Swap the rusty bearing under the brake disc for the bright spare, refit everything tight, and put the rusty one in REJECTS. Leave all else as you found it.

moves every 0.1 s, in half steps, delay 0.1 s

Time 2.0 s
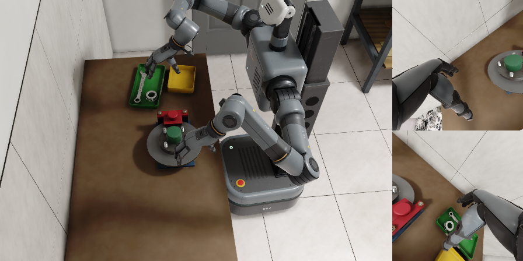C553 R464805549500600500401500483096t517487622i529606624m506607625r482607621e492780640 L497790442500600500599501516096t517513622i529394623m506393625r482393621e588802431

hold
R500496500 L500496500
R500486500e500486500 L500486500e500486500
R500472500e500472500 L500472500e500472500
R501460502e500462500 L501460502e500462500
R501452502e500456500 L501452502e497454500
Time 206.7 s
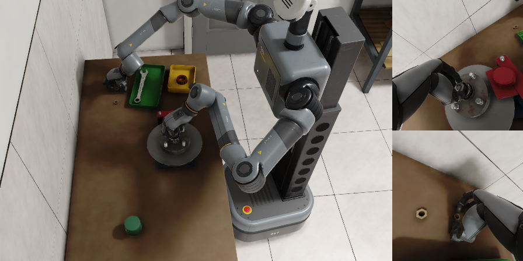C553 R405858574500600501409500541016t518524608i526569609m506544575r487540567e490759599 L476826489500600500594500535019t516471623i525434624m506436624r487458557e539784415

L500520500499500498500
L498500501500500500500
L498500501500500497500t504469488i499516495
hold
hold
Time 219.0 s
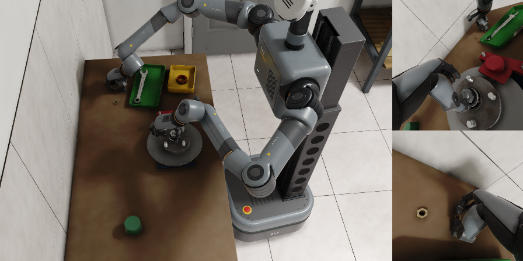C553 R405859574500600501409500541004t518530607i525558608m506545564r486543556e490760599 L467828487501600500597499475063t516497623i527418625m506417625r487460567e545777407

L492500476t501489500
L539498472
L582498475t501500500
L578498496t501503500
L551500521
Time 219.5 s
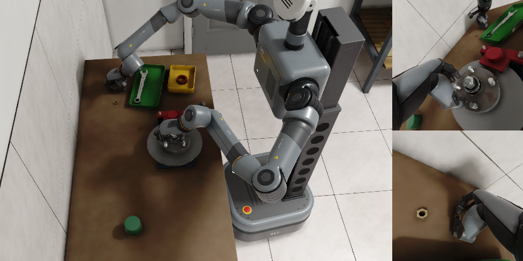C553 R404859574500600501409500541004t518530607i525558608m506545564r486543556e490759599 L476827481500600500597500475053t516486623i527418625m506416625r487460567e552775402

L530502545e483510511
L526502561
L532500551i499507500
L539500538
L530502530i500501500m500511499
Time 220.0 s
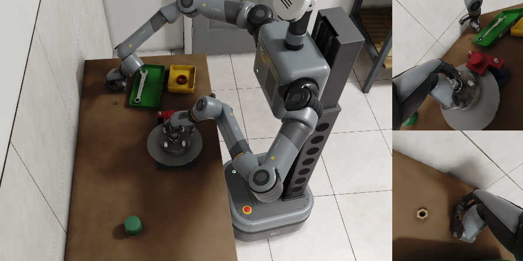C553 R404859574500600500409500541004t518530607i525558608m506545564r486543556e490759599 L484827492500600500597500475060t517489623i527418625m506407625r487460567e550778404

L509502526i500499500m500514499
L457502513m500510499
L415504497m500501500
L419502484m500497500e477490513
L444500473e493484500
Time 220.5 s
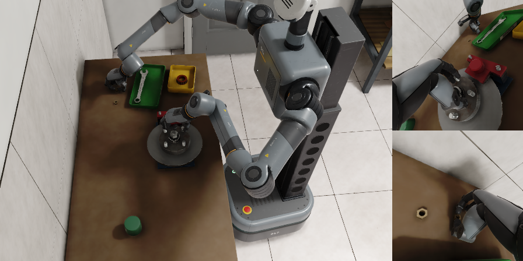C553 R405859574500600501409500541004t518530607i525558608m506545564r486543556e490760599 L475828495501600500597499475054t517489623i527417625m506420624r487460567e545781409

L469500466
L478500464
L471502472t496495500
L465500481t496492500
L473500481t498490500
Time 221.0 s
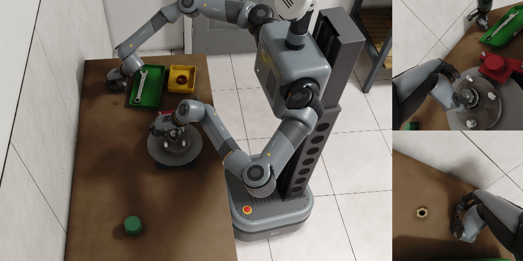C553 R405859574500600501409500541004t518530607i525558608m506545564r486543556e490760599 L467828487501600500597499475063t516496623i527417625m506417624r487460567e545778407

L492500476t501490500
L539500472
L579498475t501500500
L576498494t501503500
L551498521e512498493
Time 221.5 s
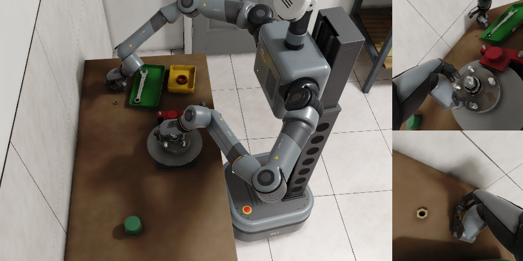C553 R404859574500600501409500541004t518530607i525558608m506545564r486543556e490759599 L476828481500600500597500475053t516487623i527417625m506417624r487460567e553776402

L532502546
L526502561
L532500551i499508500
L538500539
L531502534i500501500m500511500
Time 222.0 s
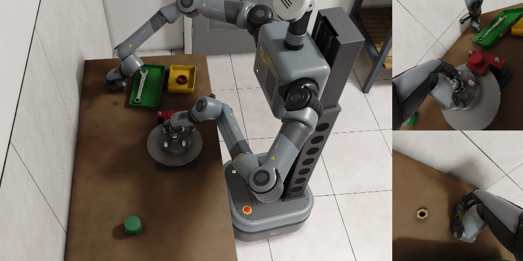C553 R404859574500600500409500541004t518530607i525558608m506545564r486543556e490759599 L483827491500600500597500475061t516489623i527417624m506406625r487460567e551779404

L513502530m500516499
L462502504
L420504478m500501500
L418502469m500498500e484482505
L441500472
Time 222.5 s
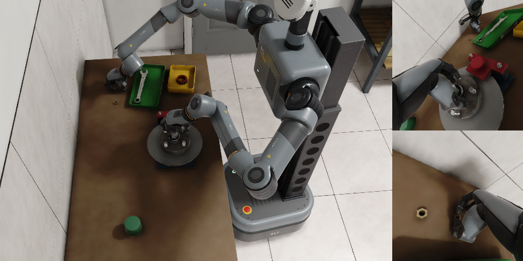C553 R405859574500600501409500541004t518530607i525558608m506545564r486543556e490760599 L476828493501600500597499475054t516489623i527419624m506419624r487460567e546780407

L461502475i501494501
L472504476m500499501
L474500482t500496501
L472498486t500494501
L478498484t501491501i500501500
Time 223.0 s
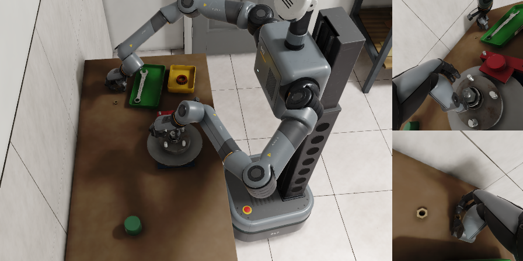C553 R405859574500600501409500541004t518530607i525558608m506545564r486543556e490760599 L467828486501600500597499475061t516495623i527416625m506417625r487460567e545778407

L496500478t502494501
L542500473t501498500
L580498476t500501500
L574498498
L548500524e511500494
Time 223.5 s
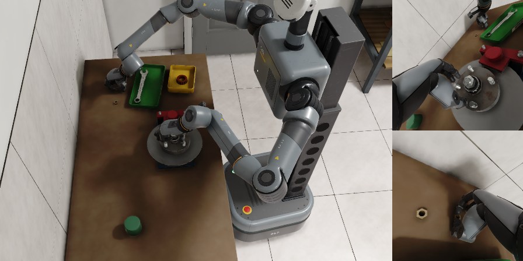C553 R404859574500600501409500541004t518530607i525558608m506545564r486543556e490759599 L476827481500600500597500475055t517488624i527417625m506415625r487460567e553776402

L531504547m500505499
L526502561m500501499
L535500559
L539498541i499506500
L536500540i500504499m500512499
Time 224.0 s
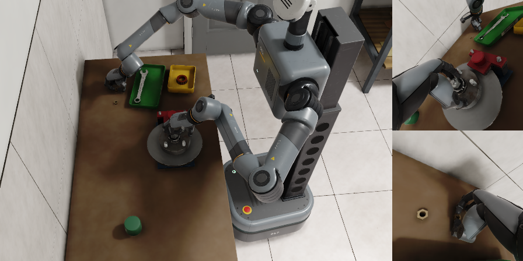C553 R404859573500600501409500541004t517530607i525558608m506545564r486543556e490759599 L482827490499600499597500476061t517489624i527415625m506407625r487460567e551779404

L512502526i500501499m500515499
L466502491i500499500m500511500
L432502461i500498500m500501500
L446500466m500497501
L472502473m500494500
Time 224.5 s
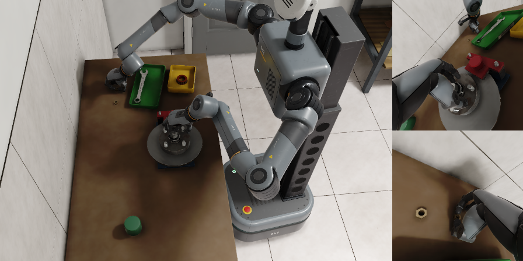C553 R405859574500600500409500541005t518530607i525558608m506545564r486543556e490760599 L478827491500600500597500474054t517489624i527418624m506420624r487460567e548780406

R499502498 Lm500498500
hold
R500502500
hold
R500502500 L496500498500484500500t500496499i499505500m500505500e491500504
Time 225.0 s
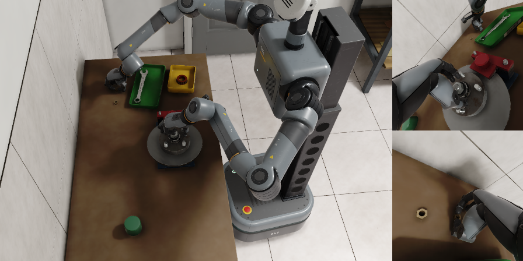C553 R404859574500600501409500541004t518530607i525558608m506545564r486543556e490759599 L477828490500600500597500475055t517489624i527417624m506417624r487460567e549779406

L489498496500456500500
L488498494498438501500t500496499i499505500m500505500
L493500498498432501500t500496500i500505500m500505500
L499504498500446500500t500496500i500504500m500505500
Rt500508498i499491495 L500504500500474500500i500504500m500505500
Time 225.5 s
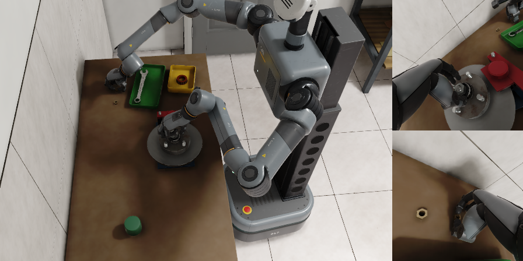C553 R404859574500600501409500541004t518530607i525558608m506545564r486543556e490760599 L475827489500600500598500520043t517484623i526424624m506424624r487460567e543784411

Lt500496500i500504500m500505500
Li500504500m500505500
Lt500497500i500504500m500505500
Lt500497500i500504500m500505500
Lt500496500i500504500m500505500
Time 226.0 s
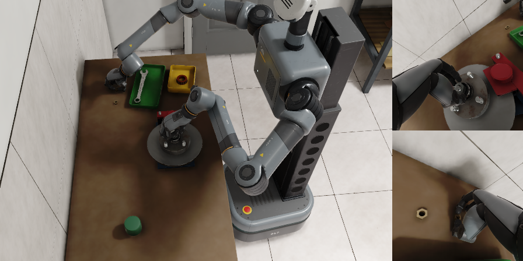C553 R404859574500600501409500541004t516531607i525558608m506545564r486543556e490760599 L475828489500600500597500526032t517479623i526430624m506431624r487460567e541786414

Li500504500m500505500
Lt500496500i500504500m500505500
Lt500496500i500504500m500499500
Lt500501500i500504500m500499500
Lt501485496i499507498m500508496r500500499
Rt503508498 Lt503472490i499513495m500516493r500500497
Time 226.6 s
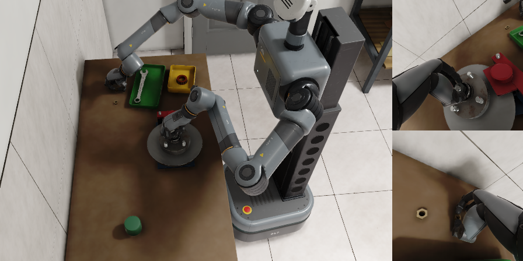C553 R404859574500600501409500541004t516531607i525558608m506545564r486543556e490760599 L475828489500600500597500526025t517476624i525435625m506434625r487460567e541786414

L500500500500516500500t502477493i499510496m500513495
L500500500500546500500t503474491i499512496m500512495r500500497e524474472
L501500502500566500500t503470489i499514495m500514494r500500497
L501500502500572500500t504468488i499515495m500515494r500500497
L501500502502574499500t504465485i499518493m500517492r500500497
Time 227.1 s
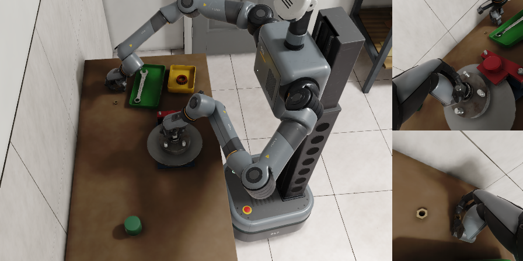C553 R404859574500600501409500541004t517530607i525558608m506545564r486543556e490759599 L475828489500600500600500491020t517473623i525435624m506437624r487460562e545782408

L501500502502576499500t504466486r500500497
L501500502502574499500t503470488i499516494m500516493e508450484
L503502500500574500500t504466485i499519493m500518492r500499497
L504502502500574500500t503470488i499517494m500516493
L504502502499574498500t502466486i498519493m500517492
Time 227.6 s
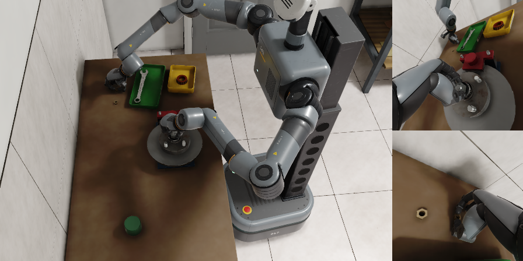C553 R404859574500600501409500541004t517530607i525558608m506545564r486543556e490759599 L475828488499600500570500429020t519472623i525434624m506437624r487459558e550770403

L506502501500576497500t502463483i498522492m500519491r500499499
L506502501500576497500t502461481i498523491m500519490r500498499
L507502502499576498500t501462481i498524490
L510500503499578498500i498525490
L511500501500568497500
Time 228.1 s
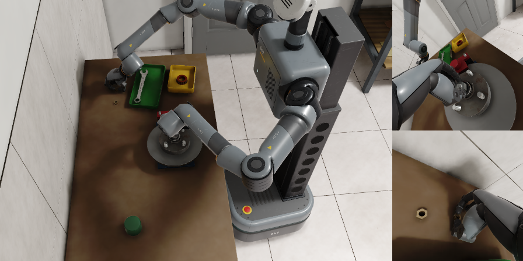C553 R404859574500600501409500541004t517530607i525558608m506545564r486543556e490759599 L475828489499600500510500400019t522471623i525433625m506438624r486457556e543766407

R501498502 L503500500500490500500
R503498500 Lt497463482m500517491
L504498499
hold
hold
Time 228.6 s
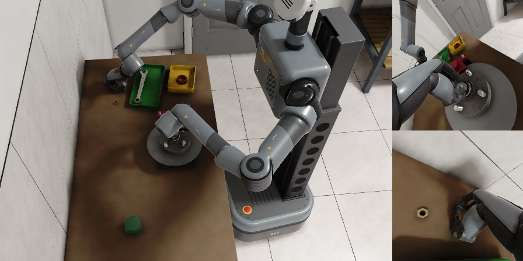C553 R405859574500600501409500541004t517530607i525558609m506545564r486543556e490759599 L474828488498600501508501400018t520471622i525433625m506440623r486457556e542767407

L503500500499520498500
R501500502 L502500503499534498500
L504500502499526498500
R500500500 Lt498462482m500514493
hold
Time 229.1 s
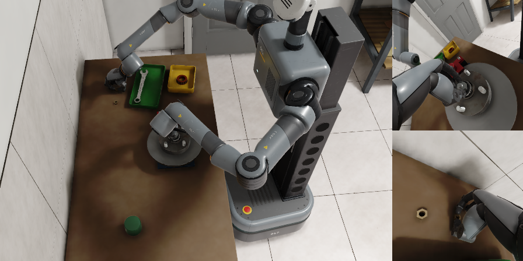C553 R404859574500600501409500541004t517530607i525558609m506545564r486543556e490759599 L474828489498600501493501400018t521471623i525432625m506442623r486457556e539769410

hold
R502476499 L506496501t498471488i498521493m500510495
R505452496 Lt498489497i500507498m500503498
R523430487500498500500 L506494501t500501500i500499500m500499500
R547422472 L506488501t500501500i500499500
R572432455500498500500 L506470501t500502500i500499500m500498500e497482500
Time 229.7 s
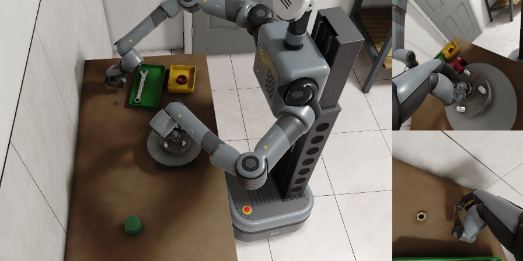C553 R406850572500600501409500540004t517530607i525558609m506545564r486543556e492753602 L474828489498600501493501400020t521472623i526431625m506441623r486457556e539768410

R592450442500496500500 L504452499499498498500t500501500i500498500m500498500
R601460438 L496448485499482498500t499505500i500495500m500493500r500501502
R601464438502498499500 L487456470500466500500t498510501i501490500m500485501r500502505
R600464436502498499500 L474474437500452500500t497515501i501486500m500481501r500503506
R601464435499496498500 L464496407500444500500t497517501i502483500m500480501r500502507
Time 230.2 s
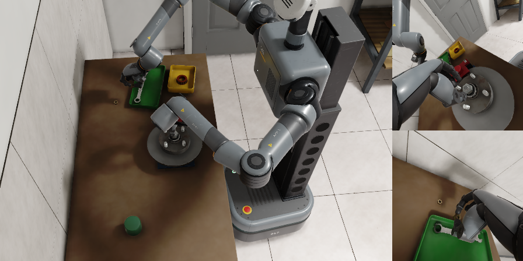C553 R430836558499600501408499538004t517530607i525558609m506545564r486543556e498740608 L473817486499600501505501400032t520477623i526425625m506433624r487458558e542762407

R601464435 L459512390500442500500t498517500i502484500m500482500r500501505e551482468
R601464435500496497500e500468480 L458522386499440498500i501491500r500500504
R600464436e495472474 L457528387497440500500i500498500
R601468435502498499500e489478466 L457532387498440501500
R601474435502498499500 L456532390498440501500m500499500r500500501
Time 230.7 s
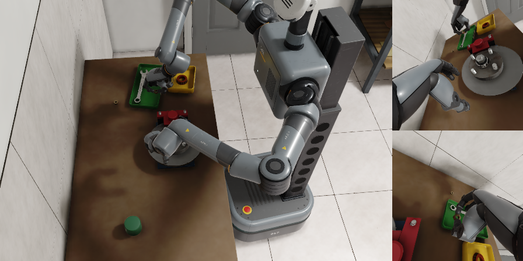C553 R457826541500600500406500535004t517530607i525558609m506545564r486543556e499732606 L463820457500600500557500418074t517498624i528406625m506409625r487460566e554758400

R601480435500496500500 L456532390498440501500
R593498441 L458534389498440501500
R578518450500498497500 L459534390500438500500
R545534470500498497500 L457534394499440498500
R517544489 L458534399497442500500
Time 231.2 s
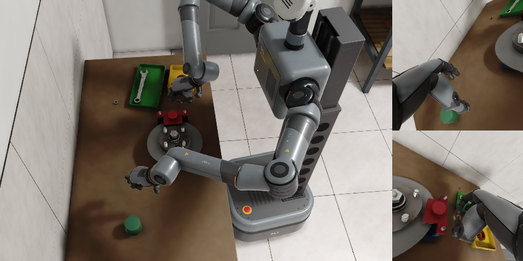C553 R482824525499600501406499533004t517530607i525558609m506545564r486543556e493731590 L451828427500600500593500462075t517499624i528407625m506408625r487460567e558761398

R503538500 L463528412497450502500
R501526502 L471522429498460501500e482514509
R503512500 L480516450497472500500e484508509
R500504500 L486510468497482500500
R500500500500498500500 L493504485498490501500
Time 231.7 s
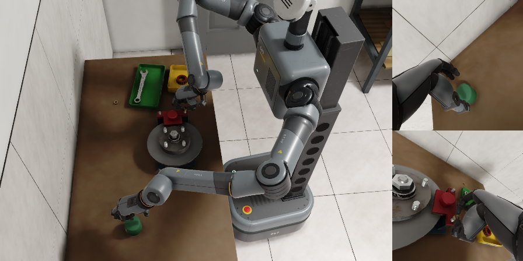C553 R485832523500600501405500533004t517530607i525558609m506545564r486543556e490736585 L442835405501600500600499504075t517499624i528407625m506408625r487460567e553765400

hold
hold
hold
hold
hold
R498504501
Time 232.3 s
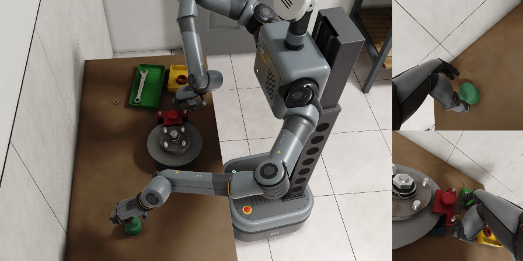C553 R485832523500600501405500532004t517530607i525558609m506545564r486543556e490736586 L441836403500600499600500508075t517499624i528407625m506408625r487460567e553766401

R498508501
R500508500
R500508500
R501510502 L500500500
R501510502
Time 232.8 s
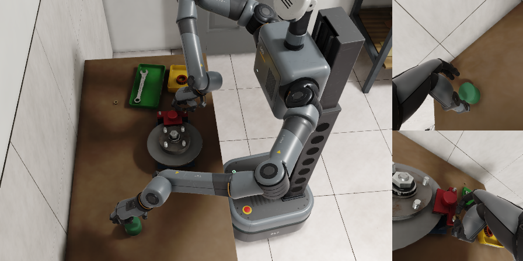C553 R484834523500600501405500532004t517530607i525558609m506545564r486543556e489737585 L441836403500600499600500508075t517499624i528407625m506408625r487460567e553766401

R501510502
R500508500
R500508500
R500510500
R500498500
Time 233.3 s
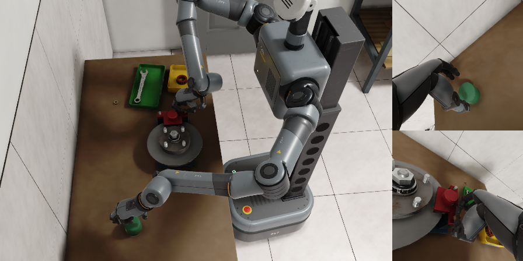C553 R485836523500600501405500532005t517530607i525558608m506545564r486543556e489738585 L441836403500600499600500508075t517499624i528407625m506408625r487460567e553766401

hold
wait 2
R500500500
hold
R500500500500512500500 L499506498
R502500499500536500500 L496524498
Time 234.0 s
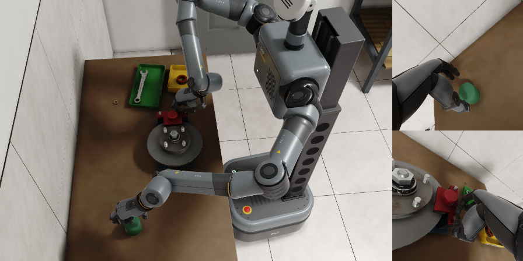C553 R485836523500600501405500532005t517530608i525558608m506545564r486543556e489738585 L441836403500600499600500508075t517499624i528407625m506408625r487460567e553766401

R503500500500558500500 L496540498501498502500
R502500499500566500500 L497544500
R502502499500566500500 L499542498
R502502499500566500500 L500538500
R502502499500556500500 L501538502
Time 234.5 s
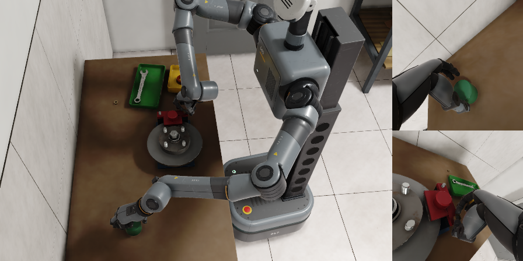C553 R485836523500600501432499573005t517530608i525558608m506545564r486543556e487744578 L440845403500600500600500509075t517499624i528407625m506408625r487460567e551771402

R502502499500530500500 L500534500
L500528500
hold
hold
hold
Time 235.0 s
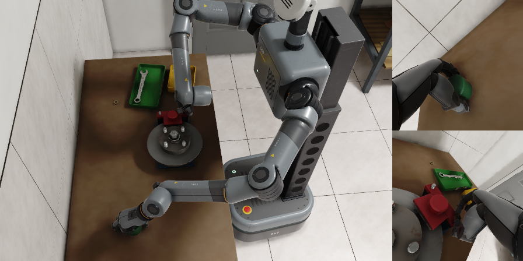C553 R485836523500600501453499588005t517530608i525558608m506545564r486543556e486748576 L440853403500600500600500509075t517499624i528407625m506408625r487460567e550775404

L500500500
Rt502506498i500495497 Lt500496500i500502500m500505500
R499500498t500501500i500499500 L500502500502500499500i500503500
R500498497t500499500i500501500 L500504500t500496500m500505500
R502496499t500498500i500501500 Lt500496500i500503500m500505500
R504496505t500497500i500502500 Lt500496500i500503500m500505500
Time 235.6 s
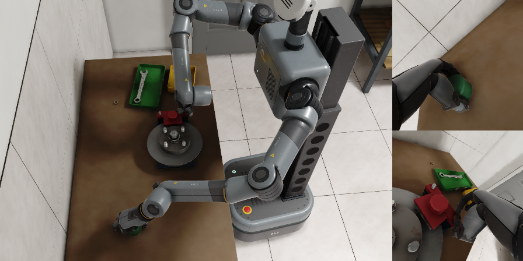C553 R486836523500600501453499588006t517529608i525559609m506545564r486543556e486748576 L440853403500600500600500509068t517496624i528410625m506412625r487460567e549775404

R506498521t500497500i500502500 Lt500496500m500505500
R502500526t500493500i501509500m500499503r500499503 Lt500496500i500503500m500505500
R488500517t500490500i501513500m500500506r500499505 Lt500496500i500503500m500505500
R476502505t501489500i501512500m500500506r500499505 Lt500496500i500503500m500505500
R472502499t502492499m500500506r500499505 Lt499501500i500503500m500500499
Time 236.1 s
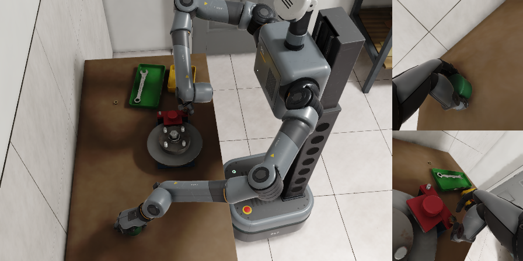C553 R486835527500600501452500588018t515521608i526567609m506544566r487542558e486747579 L440853403500600500600500509058t517491624i527414625m506419625r487460567e549775404

R472502499t504496499m500499505r500499505 Li500504500m500499500
R474502505t504499499m500499504r500499505
R473502508m500500503 Li500504500
R472502503t501502498r500499502 Li500505500
R478502494t500502498m500500501 Li500500499
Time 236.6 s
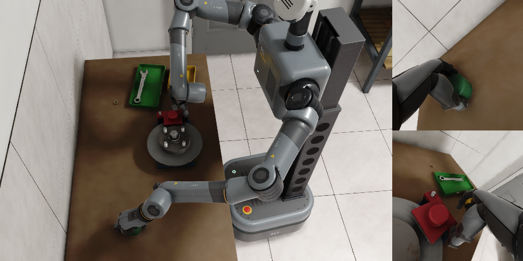C553 R479835526500600501452500588029t519513608i526574609m506544574r487541566e486746580 L440853402500600500600500509057t517492624i527418625m506419625r487460567e550775404

R490500493t499503499 Lt501484499i500506499m500508498r500500499
Rt498503500 Lt503465494i499514498m500516496r500500497
Lt505450485i498524495m500523492
Lt505453485i498525495r500500497
Lt505452484i498528494m500526492r500500497
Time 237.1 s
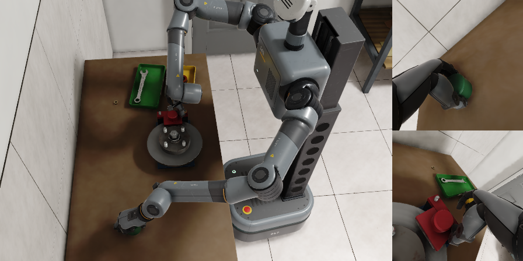C553 R476836526500600501453500588025t518517608i526574609m506544575r487540567e486747579 L440853403500600500600500509051t516488624i527420625m506421624r487460564e549775404

R503500498 Lr500500497
R532498476 Lr500500497
R565498453
R565498460 Lt507451483r500500497
R545500486
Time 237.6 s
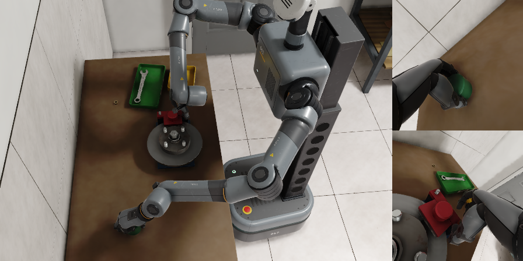C553 R483836521500600500452500588024t517518608i526574609m506544575r487540567e486748574 L440853403500600500600500509050t515488624i527421625m506422624r487460560e549775404

R527500502
R528502504i500497500 Lr500499499
R528502497
R526502491i499494500
R525502493i499492499 Lr500499499
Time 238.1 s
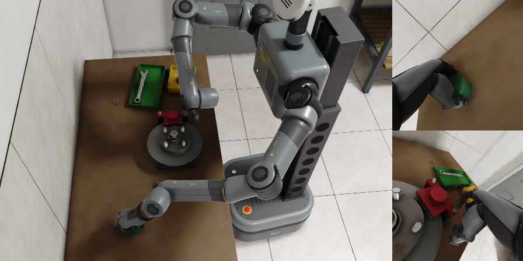C553 R492835520500600501453499588027t517518608i527579610m506544575r487540567e486749571 L440853403500600500600500509050t516488624i527420625m506422624r487459558e549775404

R521502504i499492499
R483502531i500496499
R440502553i500501500
R436500544i500503500
R455500517
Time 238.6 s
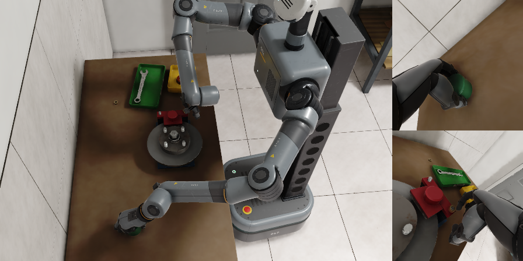C553 R490836525500600501452499588023t517518608i526571609m506544575r487540567e486748576 L440853402500600500600500509050t516488624i527420625m506422624r487458557e550775404

R472500499
R474500495
R471500502t503502499
R471502512t504503499
R470504510
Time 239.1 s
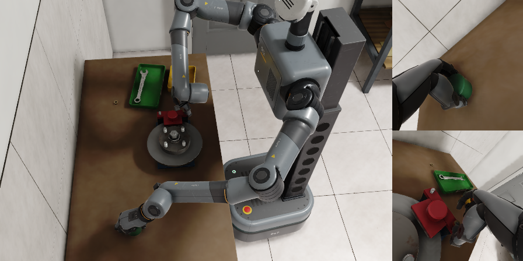C553 R482835526501600500452500588027t515515609i526574609m506544575r487540567e486747579 L441853402500600500600500509050t516488624i527420625m506422624r487458557e550775404

R471504502t503507497
R512502473 L498500504
R560498447t499500500
R567498456 L502500496
R547498482
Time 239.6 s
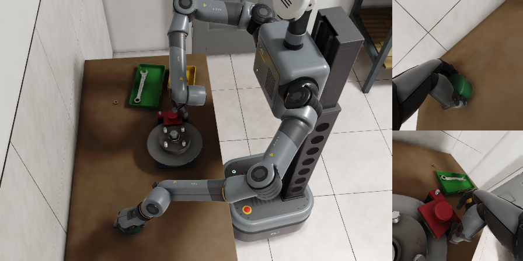C553 R483836521500600500453500588022t519520607i526574609m506544575r487540567e486748575 L440853403500600500600500509050t516488624i527420625m506422624r487458557e549775404

R528500501t499499500 L502498499
R528500504
R526500498i500495499e500498493 L501500502
R526500491i500494499e500498487
R525502493i499492498 L502500496
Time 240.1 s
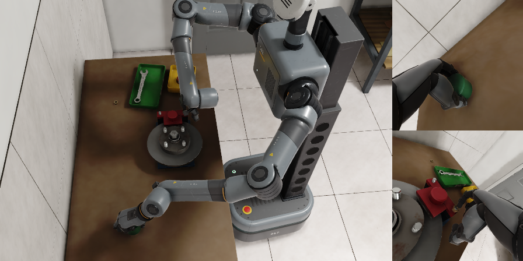C553 R491835520500600501453499588026t517519607i527579610m506544575r487540567e486749571 L440853403500600500600500509050t516488624i527420625m506422624r487458557e549775404

R521502504i499491498
R483502531i500497499
R441502555i500501501 L498498504
R437502543i500503501
R455500517 L500500503
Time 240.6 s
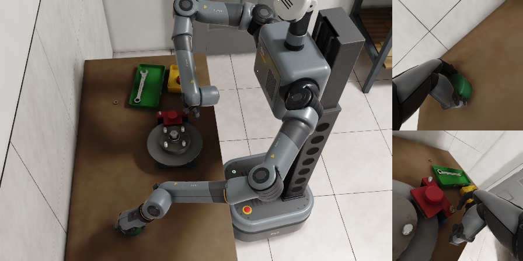C553 R490836525500600501452499588022t517518607i526571608m506544575r487540567e486747576 L440853402500600500600500509050t516488624i527420625m506422624r487458557e550775404

R472500499
R472500496
R471500502t503502499
R473502513t504503499
R470504510
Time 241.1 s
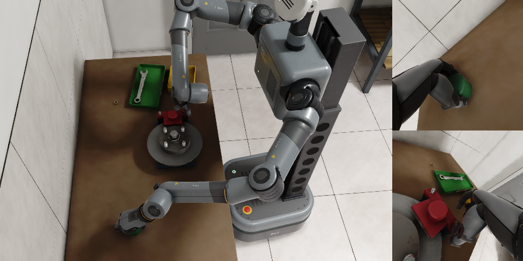C553 R482835525501600500452500588027t515515609i526574609m506544575r487540567e486746579 L441853402500600500600500509050t516488624i527420625m506422624r487458557e550775404

R471504502t502506497 L496500505
R512502473
R561498448t499500500
R567498456 L504500495
R547498482
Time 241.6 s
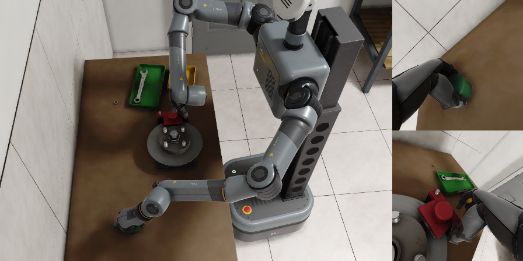C553 R483836522500600500453500588022t519520607i526574609m506544575r487540567e486748574 L440853403500600500600500509050t516488624i527420625m506422624r487458557e549775404

R528500501
R528502504
R526500498i499495499
R524500489i499494499
R525502493i499492499
